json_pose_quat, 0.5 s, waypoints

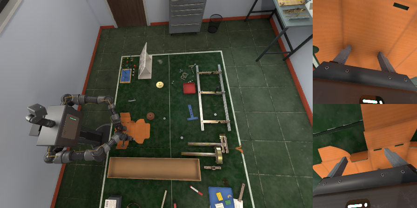R 573 -76 48, 0 0 -100, -100 2 0, 110. L 492 27 16, 0 -17 -98, 100 -3 0, 79. Base. Camera 1055 -253 1584, -10 37 -93, 99 0 -10
{"right": {"position": [0.573, -0.076, 0.048], "rotation": [0.000, -0.701, 0.713, -0.003], "gripper": 0.110}, "left": {"position": [0.492, 0.027, 0.016], "rotation": [0.061, 0.714, 0.695, -0.062], "gripper": 0.079}, "base": [0.000, 0.000, 0.000]}

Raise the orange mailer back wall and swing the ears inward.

{"right": {"position": [0.562, -0.075, 0.033], "rotation": [0.000, -0.702, 0.712, -0.002]}, "left": {"position": [0.491, 0.027, 0.004], "rotation": [0.062, 0.716, 0.693, -0.063], "gripper": 0.080}}
